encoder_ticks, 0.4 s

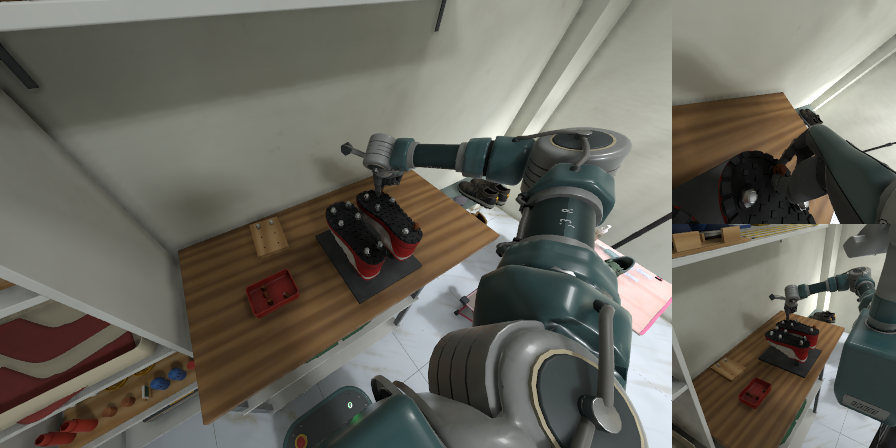R joints 103 71 -118 98 -127 75 -83, 537 -455 194, -1 0 -100, 48 -88 0, 3, tips 16 33 124, 17 59 125, 7 44 65, -10 41 57, -22 41 52. Torso joints 722. Base. Head -30 49. Camera 121 -44 680, 57 -33 -76, -50 -87 0
3218,2853,702,3161,607,2906,1108,3,16,33,124,17,59,125,7,44,65,-10,41,57,-22,41,52,722,0,0,2048,1706,2606

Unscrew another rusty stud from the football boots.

3221,2959,714,3179,639,2657,714,0,17,50,119,19,45,120,7,45,63,-11,42,56,-22,42,51,722,0,0,2048,1706,2606
